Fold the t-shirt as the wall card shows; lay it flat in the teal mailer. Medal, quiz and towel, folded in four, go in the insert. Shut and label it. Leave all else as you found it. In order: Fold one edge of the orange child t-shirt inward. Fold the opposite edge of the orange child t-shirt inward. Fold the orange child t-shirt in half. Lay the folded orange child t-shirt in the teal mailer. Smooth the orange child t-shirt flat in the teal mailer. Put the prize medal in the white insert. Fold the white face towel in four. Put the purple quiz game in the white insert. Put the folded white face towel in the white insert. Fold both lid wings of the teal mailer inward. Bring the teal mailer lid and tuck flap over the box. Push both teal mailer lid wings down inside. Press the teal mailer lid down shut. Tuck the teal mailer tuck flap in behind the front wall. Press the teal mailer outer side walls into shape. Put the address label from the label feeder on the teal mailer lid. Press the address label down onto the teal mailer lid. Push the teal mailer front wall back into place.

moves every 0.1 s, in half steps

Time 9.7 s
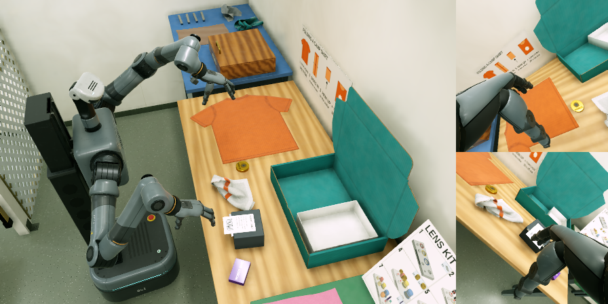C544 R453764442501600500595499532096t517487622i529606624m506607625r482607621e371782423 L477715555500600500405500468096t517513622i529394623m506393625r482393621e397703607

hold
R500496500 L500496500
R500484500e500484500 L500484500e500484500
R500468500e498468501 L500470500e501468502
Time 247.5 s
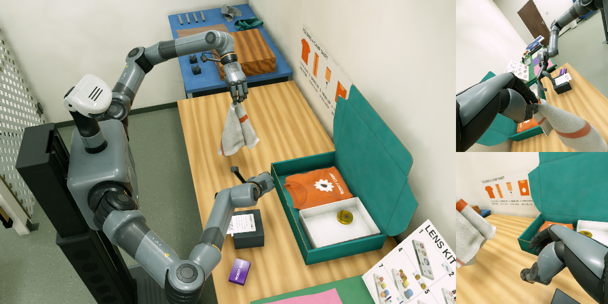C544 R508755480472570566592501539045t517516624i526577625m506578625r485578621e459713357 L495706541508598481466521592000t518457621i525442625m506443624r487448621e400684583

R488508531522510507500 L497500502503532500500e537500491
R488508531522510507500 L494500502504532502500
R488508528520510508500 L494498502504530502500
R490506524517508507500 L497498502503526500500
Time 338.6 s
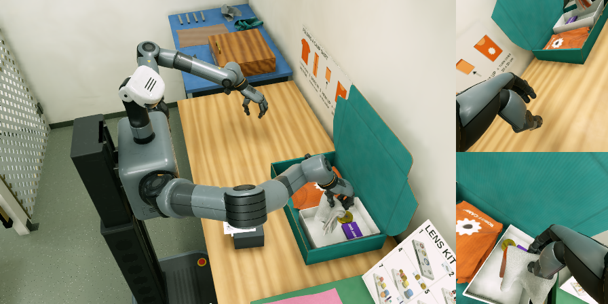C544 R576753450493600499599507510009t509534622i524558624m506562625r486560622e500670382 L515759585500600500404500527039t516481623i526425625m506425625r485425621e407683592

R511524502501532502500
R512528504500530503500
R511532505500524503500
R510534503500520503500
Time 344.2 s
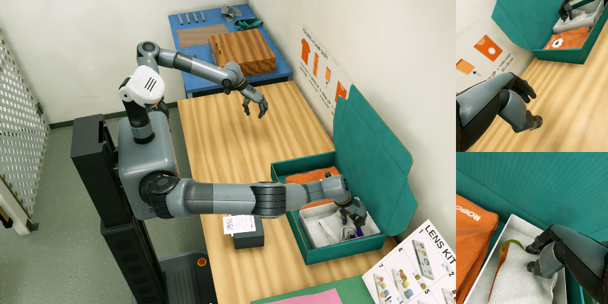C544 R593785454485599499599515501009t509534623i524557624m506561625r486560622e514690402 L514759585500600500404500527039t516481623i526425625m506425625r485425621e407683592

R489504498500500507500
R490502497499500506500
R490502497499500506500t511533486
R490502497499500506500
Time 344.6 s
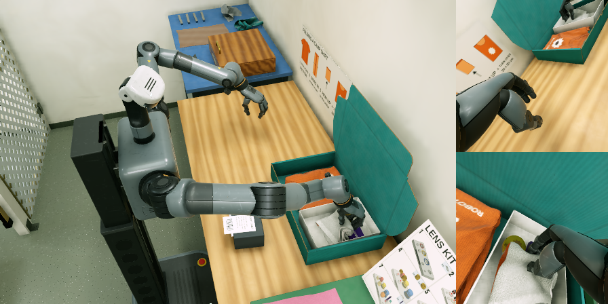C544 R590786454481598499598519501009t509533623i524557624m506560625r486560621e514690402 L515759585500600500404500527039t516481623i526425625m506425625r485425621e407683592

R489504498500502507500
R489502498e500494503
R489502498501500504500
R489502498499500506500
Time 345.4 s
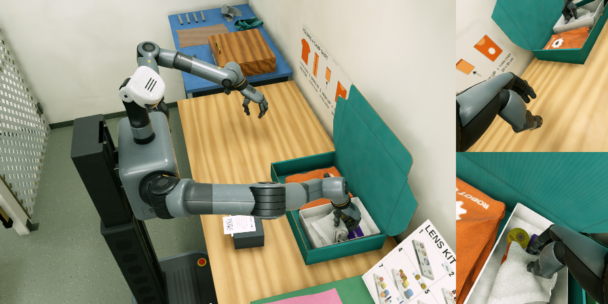C544 R586787453473596499596527501009t509533623i524556624m506560625r486559621e514689401 L515758585500600500404500527039t516481623i526425625m506425625r485425621e407683592

R489504498501500504500
R489504498501502504500
R490502497499502506500
R493502497
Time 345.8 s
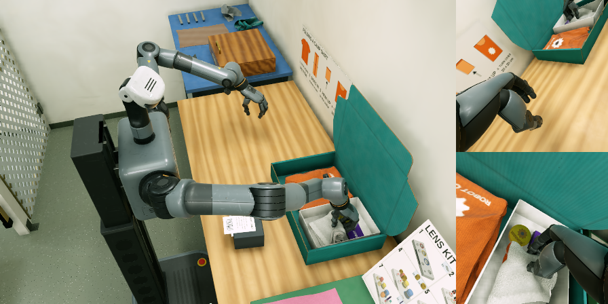C544 R584788452470595499595530501009t509533623i524556624m506560625r486559621e514689401 L515759585500600500404500527039t516481623i526425625m506425625r485425621e407683592

hold
R497502500
hold
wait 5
R507496503500498497500
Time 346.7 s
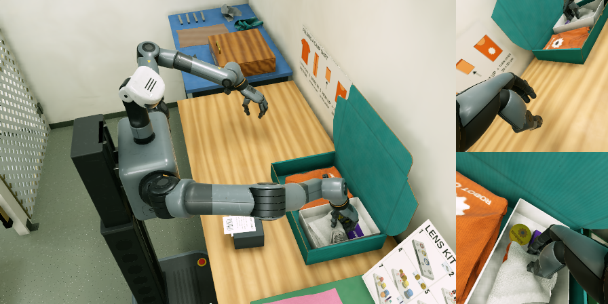C544 R583788452470595499595530501009t509533623i524556624m506560625r486559621e514689400 L515759585500600500404500527039t516481623i526425625m506425625r485425621e407683592

R515492504501494494500
R518490504500492493500
R517490503500494493500i499485494
R512494504t509527491i499489496m500491497r500496499
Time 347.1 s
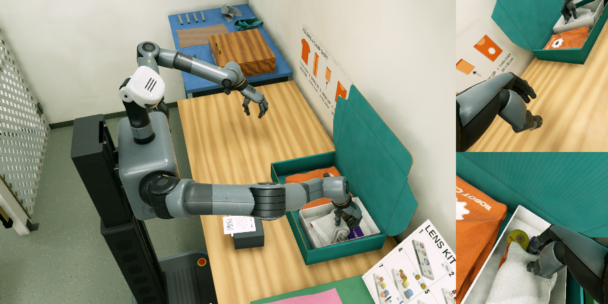C544 R587786453475597498597525506009t510533623i524557624m506560625r486559621e514689401 L515759585500600500404500527039t516481623i526425625m506425625r485425621e407683592

R508498501502500499500t508511497i500498499m500497498r500500499
R506500501t507500500i500504500m500501499r500503500
R506498501t507501500i500503500m500500499r500501500
R506498501t506497500i501506500m500504500r499506500
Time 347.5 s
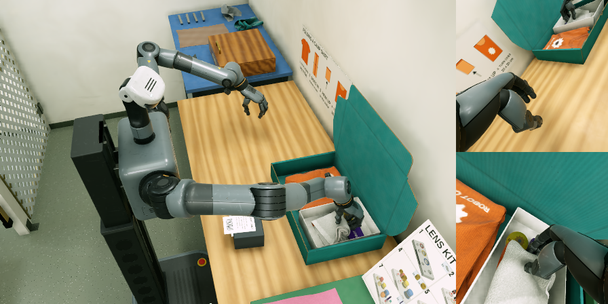C544 R588786453475597499597525506016t515530624i525563625m506562625r486562621e514690401 L515759585500600500404500527039t516481623i526425625m506425625r485425621e407683592

R506500501t504499500i500503500m500502500r500504500
R506500501t503494499i501508499m500508499r499507500
R506498501t502498499i500503500m500504499r500501500
R506492501499498496500t501494499i500504500m500506500r500505500
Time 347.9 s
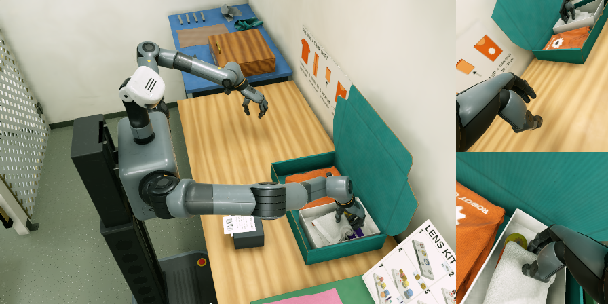C544 R590785454475597499597525506028t519525623i526569625m506569624r486567621e514690402 L515759585500600500404500527039t516481623i526425625m506425625r485425621e407683592

R508484501500496490500t500495499m500503500e496482498
R510472503501496484500t498495500i500504500m500504500r500505500
R508462501502494482500r500504500
R502454499503494483500i500503500m500502500
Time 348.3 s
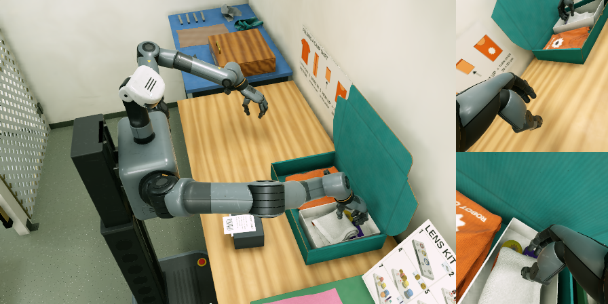C544 R592780454486599499598515509037t518520623i526573625m506573624r485573621e513686400 L515759585500600500404500527039t516481623i526425625m506425625r485425621e407683592

R496450498501496484500t499499500i500502500m500502500r500502500
R490446497502496486500
R487446495502496489500
R485450493501498492500e480470472
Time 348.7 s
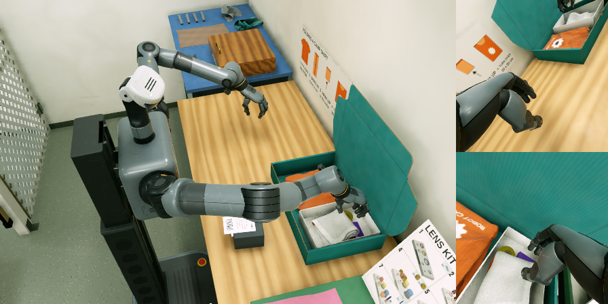C544 R590767453497600500599503513039t517519623i526574625m506575624r485575621e509680392 L515759585500600500404500527039t516481623i526425625m506425625r485425621e407683592

R483460493501500494500r500501500e482474478
R484472494500500497500e486482483
R489482495
R496490498
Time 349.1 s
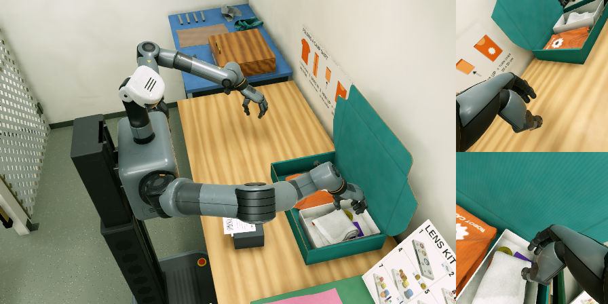C544 R587761452500600500599500513040t517519623i526574625m506575624r485575621e506675388 L514759585500600500404500527039t516481623i526425625m506425625r485425621e407683592

hold
hold
R495490493504500499500 L506494501496498498500
R491480484509500499500 L511484502490494497500
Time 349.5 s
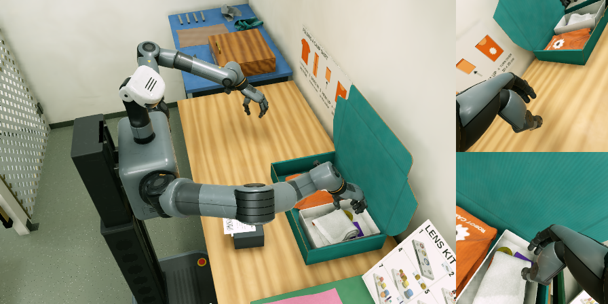C544 R587760451500600502599500513040t517519623i526574625m506575624r485575621e505675387 L515758585501600498404501526039t516481623i526425625m506425625r485425621e407683592

R489466474517502496500 L519472499484488494500
R486454463522502497500 L528464498480484492500
R486444453527502496500 L538458495474482491500
R487440450530502494500 L544452493471480491500
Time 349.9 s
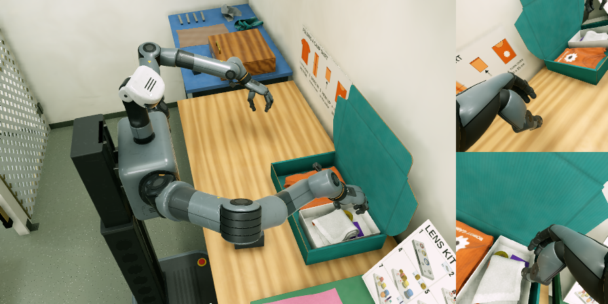C544 R584749443504598520599494511040t517519623i526574625m506575624r485575621e496674374 L523749584507598481401510513039t516481623i526425625m506425625r485425621e408685592

R491440450530502494500 L546452489471480491500
R497442448528502495500 L548452488473480490500
R502444447528502495500e451496461 L551450486473480490500
R506446449527502496500e454494469 L553450485474482491500
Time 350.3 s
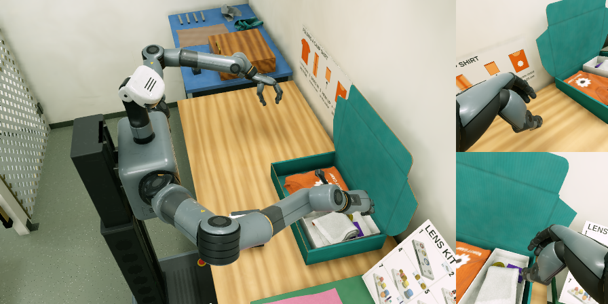C544 R584736433508591540599488508040t517519623i526574625m506575624r485575621e484674362 L534738580518591463402518496039t516481623i526425625m506425625r485425621e411688594

R510446449527502496500 L553452482476482490500
R516448447527502496500 L555452478476482490500
R521450446524502495500 L559450473476482490500
R525452445524504495500 L563452468476482490500
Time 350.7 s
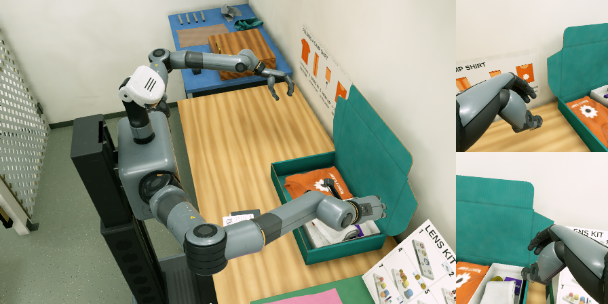C544 R588724422512581557599483503040t517519623i526574625m506575624r485575621e477675358 L547727575530581450405522479039t516481623i526425625m506425625r485425621e418693595

R530454445524504495500 L565452464477484492500
R535452446524502495500 L567450460477484492500
R541454447522502497500 L569450456477484492500
R542456448522500497500 L570452453477484492500
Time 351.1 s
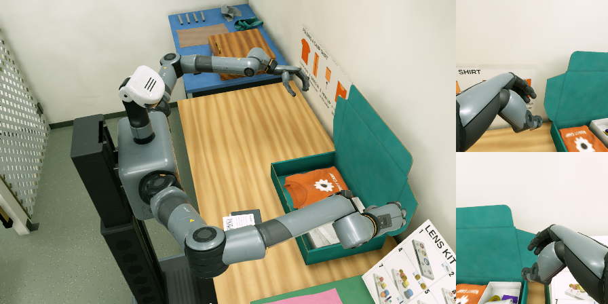C544 R595715412515571569598480498040t517519623i526575625m506575624r485575621e477677357 L560717566540571442409523466039t516481623i526425625m506425625r485425621e429699595

R541460454519500496500 L565456454480486492500
R537468462515502497500 L557462460485488493500
R528476470510502497500 L541472471489490495500e539508489
R517486483508500497500 L524482483493494497500e525504494
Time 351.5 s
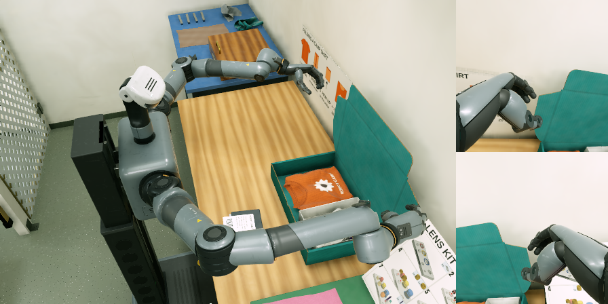C544 R604707403517561577597478495040t517519623i526575625m506575624r485575621e482679359 L574708557548561437413522455040t516481623i526425625m506425625r485425621e440703592

R507492493 L510490493496498498500
L502498499
hold
hold
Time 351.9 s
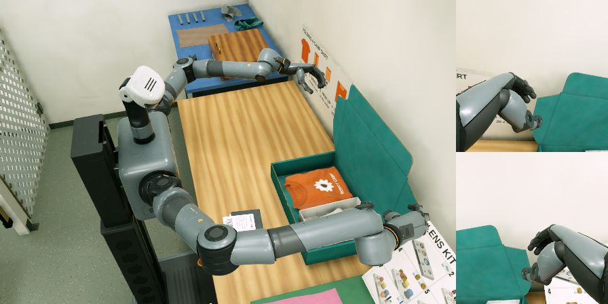C544 R604706402518560578597478495040t517519623i526575625m506575624r485575621e484680360 L574707556549560437414522454040t516481623i526425625m506425625r485425621e442704592

R510500500e508510501 L508500501
R522502504e521514509 L520500503
R536506509e534516520 L536500506
R548502515e542520529 L546502509
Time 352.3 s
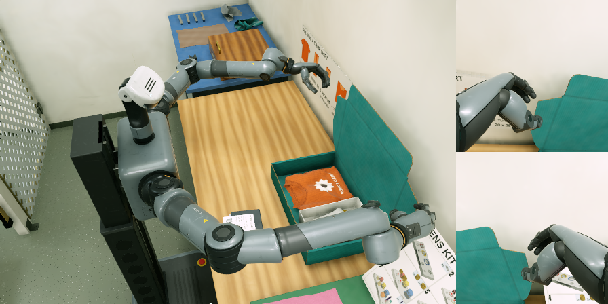C544 R610706403518560578597478495040t517519623i526575625m506575624r485575621e488682362 L580707557549561437414522454040t516481623i526425625m506425625r485425621e446704590

R554504518500502500500e549526534 L551504510
R553506519e549528539 L553504509
R545506519e547528538 L548504505
R538506519e538524537 L538504502
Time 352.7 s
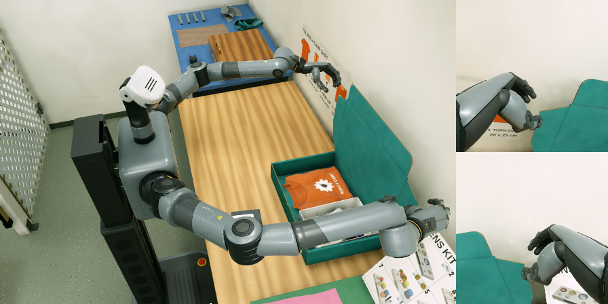C544 R621708408518560578597478495040t517519623i526575625m506575624r485575621e498688371 L591709559548561437413521455040t516481623i526425625m506425625r485425621e456705585

R527510518e529514531 L529506499
R518510519e518510522 L521508495
R507512520498500501500 L513512491
R499516523t500501500i500499500m500498500r500498500 L507516483t501499500i500501500m500501500r500501500
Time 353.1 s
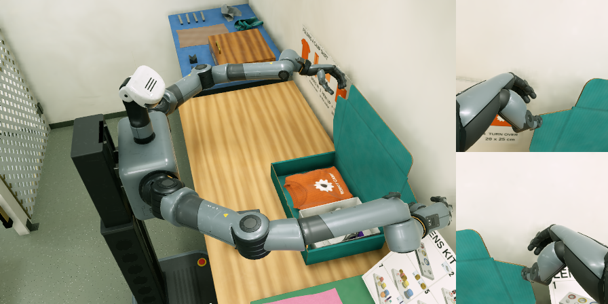C544 R624711412517561577598479495040t517519623i526574625m506575624r485575621e503691376 L595711557548561437414522454039t516481623i526425625m506425625r485425621e461706582

R494524529t500504500i500498500m500499500 L506524471
R491532536501498502500t500501500m500499500r500497500 L508530463t500497500i500503500m500503500r500503500
R492532537t500503500i500498500r500497500 L508532463498502501500t500496500m500502500r500503500
R494530536500498503500t501511499i499493499m500496500r500495500 L507532465t501489498i499506499m500504499r501506500
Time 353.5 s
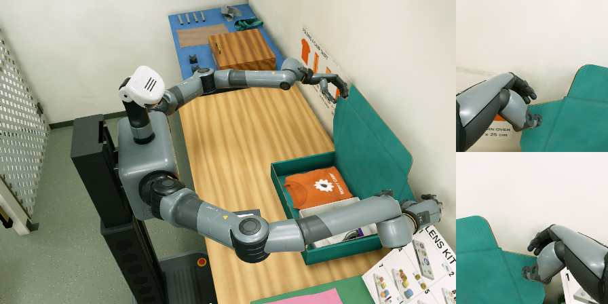C544 R623717420516561578598480496034t517522623i526572625m506574624r485572621e502692374 L597717549548561436413521455033t517477623i526428625m506428625r485428621e463710580

R493526532t500503500i500496500 L506528471500502503500t500497500i500505500m500505500r500504500
R492522527t500502500i500496500m500496500r500496500 L506522474t500498500i500503500m500502500r500504500
R494516516500498500500t499500501m500496500 L503514480t500490498i499507499m500504499
R497508510t500501500m500499500 L502508489t500499501i500502500m500503500r500502500
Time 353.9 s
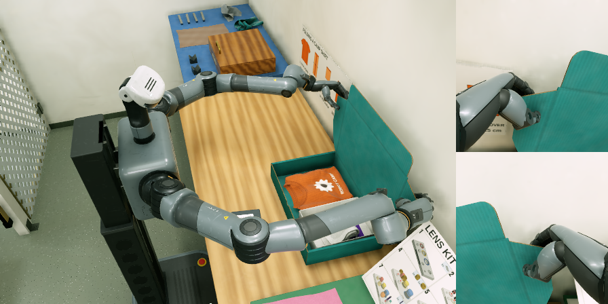C544 R621721424515561578598480497025t517526623i525567624m506569624r486567621e502693374 L598722545546561436413520456022t517471623i525434624m506432624r486433621e465713578

Rt501512497i499493498m500497499 L501504494t500495499i500505499m500503499
R500500503t500501500i500499500m500500501 Lt500504501i500498500m500501500
Rt500507498i500496499m500498499
Rt499495501i500503501m500499500 Li500497501
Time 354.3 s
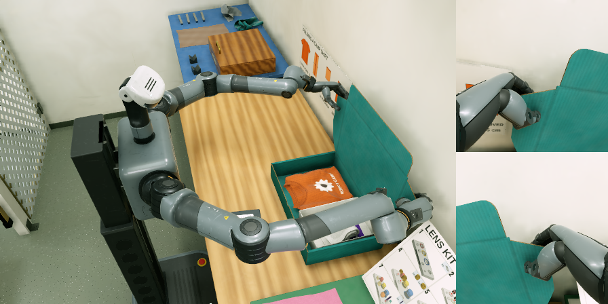C544 R621722425515561578598480497016t517533622i525563624m506567624r486567621e502693374 L598722544546561436413520456021t517471623i525435624m506434624r486434621e465713578

Rt500501500i500500501r500496500 L500498500500502500500t500499501i500501501m500502501r500503500
R498498501t500496502i500501501r500497500 Lt500497500i500501500m500500501
Rt500500501r500497500 Lt501487497i499507498m500503499
R498498501t501512497i499492498m500496499 L498500501t500497499i500503499m500502499
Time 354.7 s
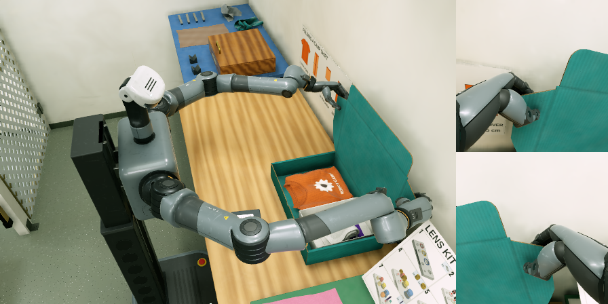C544 R621722425515561578598480497018t517531623i525564625m506566624r486564621e502693374 L598722544546561435412520456011t518465622i525438624m506436624r486437621e465713578

Rt500501500i500499500m500497500 Lt500493498i500505499m500503499r500503500
Rt500504499i500497499m500499500r500497500 Lt501489496i499507498m500504499
Rt499496502i500501501m500500501 Lt502479492i499512496m500507498
Rt500497501i500501501m500501501 Lt502480492i499511496m500506498r500503500
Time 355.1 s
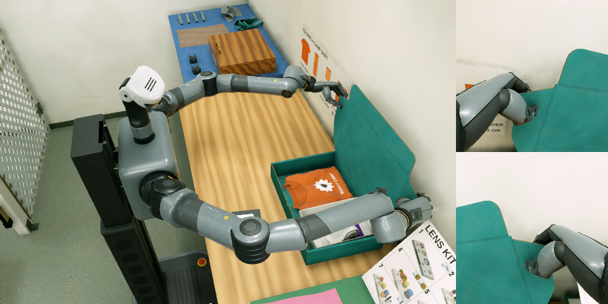C544 R621721425515561578598480497012t517534623i525561624m506564624r486561621e502693374 L598722544546561435412520456000t518457620i524443623m506441623r486439621e465713578

Rt501509497i500495498m500497499 Lt502487495i499509497r500504500
Rt503522492i499487496m500493498 L498498501t502490496i499510497r500504500
Rt502521491i499487495m500493497r500496499 Lt501492497i499508497m500503499r500503499
Rt501511496i499492497m500496499 Lt501495498i500505498m500502500r500503499
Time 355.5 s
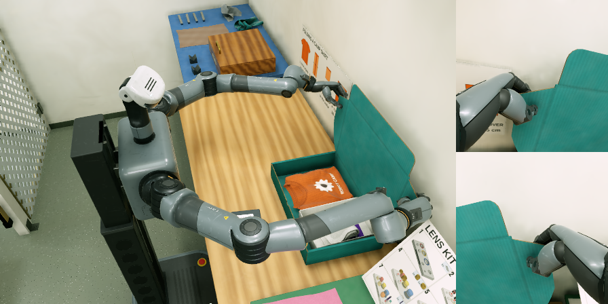C544 R621722425514561578598480497000t518543620i524557623m506559623r486559621e502693374 L598722544546561435412520456000t518458621i524443623m506442623r486442621e465713578

Rt501505498i499493497m500499500r500496500 Lt500498499i500503499m500500501r500502499
Rt502513495i499489496m500497499r500497499 Lt501494498i499506498m500501500
Rr500496499 Lt501491497i499507498m500502499
Rm500497499
Rt502512495r500497499 Lt501490496i499509497m500503499
Rt501511496i499490497 Lt501491497
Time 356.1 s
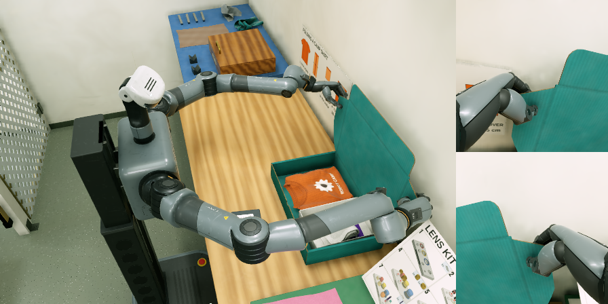C544 R621721425515561578598480497000t518543621i524557624m506558623r486558621e502693374 L598722544546561435412520456000t517458621i524443624m506442623r486442621e465713578

R498500501t501509497i499491497m500498500e501516494 Lt501492497i499508497
Rt501508497i499492497m500499500e499530491
R500502503t501507498i499493498r500498499e500538493 Lt501494498i500506498
Rt501505498i500495498e501540494 Lm500501499r500501500
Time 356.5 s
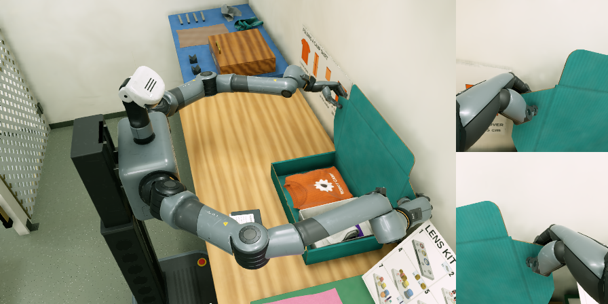C544 R621721425515561578598480497000t517542621i524557624m506558623r486557621e502698373 L598722544546561435412520456000t517458621i524443624m506443623r486442621e465713578

R500502503500498500500t501503499m500501500e500542497 Lt501495498
Rt501502499i500496498r500499500e500542503 Lt501495499i500505499m500501500
R501500504e502544506 Li500505498
Rt500504499i500495498m500499500e501546509
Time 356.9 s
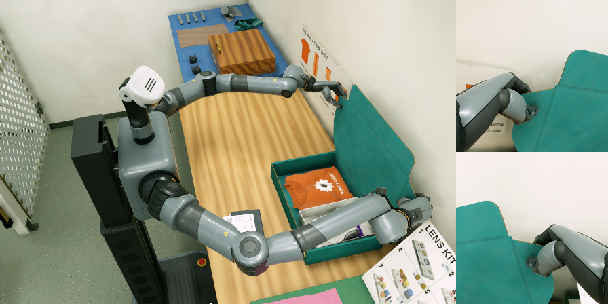C544 R621721425514561578598480498000t518541621i524557624m506559623r486558621e502707373 L598722544546561435412520456000t517459622i524443624m506442624r486442621e465713578

R499502506t501507498i499494498r500498499e503546510
Rt501508497i499493498m500498499e503546515 Lt501497499i500504499
R499500506e506548523 Lt501498499
R500500507t501506498e507546527 Lt501499500
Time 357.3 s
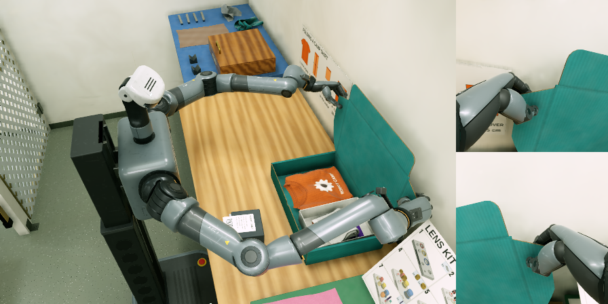C544 R621721425514561578598480497000t517542621i524557624m506558623r486557621e503717376 L598722544546561436412520456000t518459622i524443624m506442624r486442621e465712578

R499502506498502501500t501505499m500499500r500499500e502538520 L499502498500498500500t500499500m500501500
R496502505498508501500e494524502 L496502498500492503500i500503499
R492502506498514501500i500494498e484516484 L495500496500486503500t500499500
R489502505500518503500t501503499i500495499m500499500r500498499 L492502496500482503500t501500500i500502500r499500500
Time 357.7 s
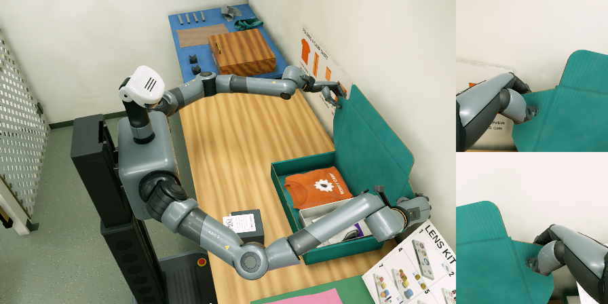C544 R620721424519562576598481491000t517542622i524557624m506558624r486558622e502723377 L597722544549562438415519452001t517460622i524444624m506442624r486442621e464714579

R490502507500520503500t501502499i500496499m500501500 L491502494500480503500t500501500i500501500
R490502507500520503500t501500500i500497499 L493502493498478504500m500499500e497512500
R490504507501520504500t501500500i500499499 L494500495498478504500t500501500
R490504510501520504500 L492500496500478503500i500499500
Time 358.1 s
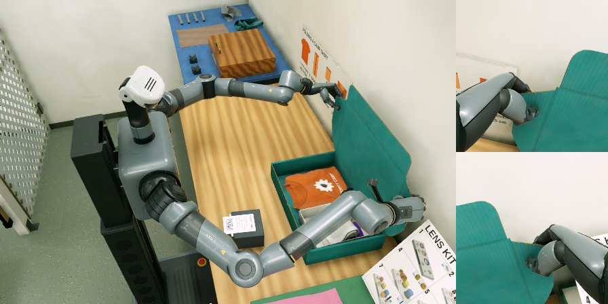C544 R619721424528562573596483478001t517540622i524556624m506559624r486560622e498726373 L596722543555562445422517440003t517462623i524444624m506442624r486440622e464717579

R490502510500520503500t501504499i500498500m500499500 L491500494498478501500t500499500i500499500m500501500r500503499
R490502510500520503500t501506498i500497500m500498500 L491500494497478502500t500497500i500501500m500502500
R490502510502520503500t501507497i500497499 L493500493497480502500t501495499
R490502510502520503500t502505498i500499499 L494500492498480504500t501496499
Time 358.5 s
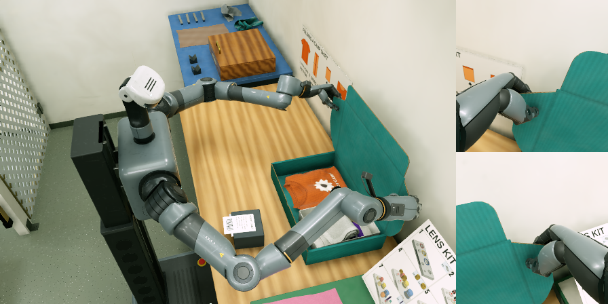C544 R617721424539563568591485461001t517540622i524555624m506559624r486562623e496728372 L594722542563562454433515427003t516462623i524444624m506442625r486438623e464720577

R489502513501520504500t502503499m500499499r500495498 L493500490498478504500t501498499m500501499
R489502513501520504500r500494498 L493500490497478502500t501499500i500499500
R490502514502520503500t502505499 L493502490497478502500t501500500
R489502515502520503500t503507498i500498499m500498499r501492497 L494502487497478502500t502500500i500498500m500501500
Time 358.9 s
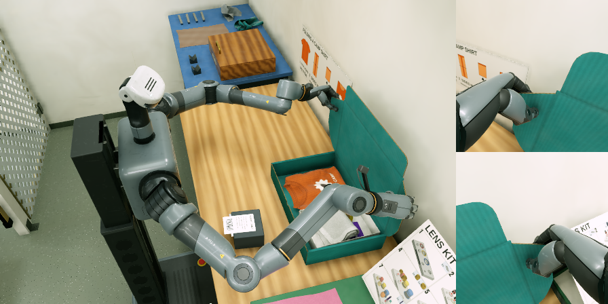C544 R615721425548563561584487447001t516540622i524555623m506560624r486564623e496731373 L593722542569563464445512417004t516463623i524444624m506441624r486436623e466721575

R490502517502520503500t503508497i500497499m500497499 L495500486497478502500
R490502517502520503500t503508498 L496500488497480502500t502498500i500500501
R491502519502520503500 L495500486497480502500t502496499i500502500
R491502519502520503500 L495500486497478502500t502495499
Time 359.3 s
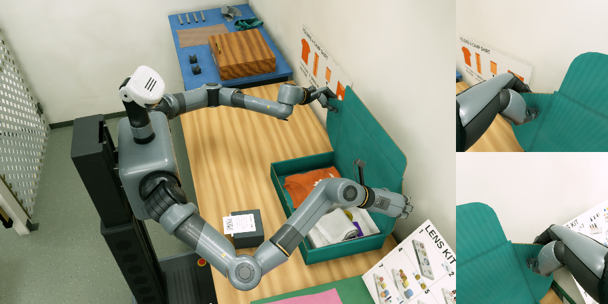C544 R614721425556563554575489435000t516541622i524556623m506560624r486564623e496734376 L592722540573563473458510410005t516464623i524443625m506441625r486435623e470723571

R493502517502516503500t503506498 L496500488497482502500t502497499i500501499
R496502515502508503500t503505498i500498499r500494498 Lt502498500i500499500
Rt503503499i500498500m500498499 Lt502499500i500498500r501507497
Rr500493497 Li500499500
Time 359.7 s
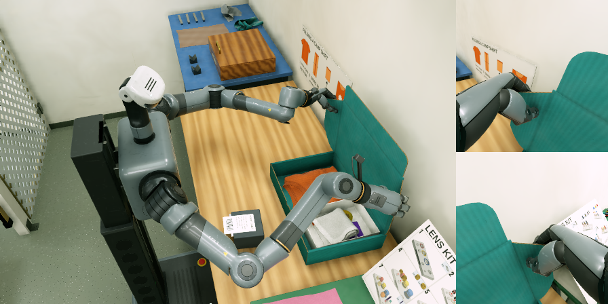C544 R613721426559564550570491429000t517541622i524556624m506560624r486564622e497735378 L591722539574564478465509407005t517463623i524443624m506441625r486435623e472723569

hold
Rr500494498 Lr500505498
Rt502502499i500498499r500496499
R497502510501502502500t502502500m500498500e503494500 L498500494498494501500e507494495
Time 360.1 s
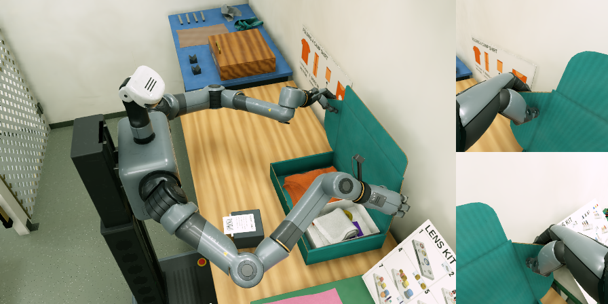C544 R613721426559564550570491429001t517541622i524556624m506560624r486564622e497735378 L591722539574564479466509406005t517463623i524443624m506441625r486434622e472723569

R494502512503508505500r500495498 L497502492497488502500r500505498e512492489
R493502515505510507500t502503499 L495502489494486502500i500501500r500505498
R493502517503512505500r500496498 L495502489492486503500r500505498
R493502517505512504500t502502500i500499500 L495502489492484503500t501498499r500504498
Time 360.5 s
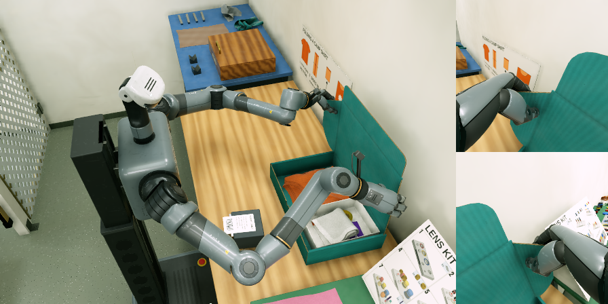C544 R612721427561564546563495422001t518541622i524556624m506561625r486566622e499734379 L590722538575564484476505403005t517463623i524444624m506440625r486433622e474722567

R493502517506512505500t501501500r500496499 L495500489494484502500
R494502516506512505500 L496500488494486502500r500503499
R496502518505512504500t501501500r500497499 L496500488494486502500t500497500i500501500m500503499
R494502519505512504500t500499500i500500499m500498499 L498500487494486502500t501496499i500502499m500504498r501506498
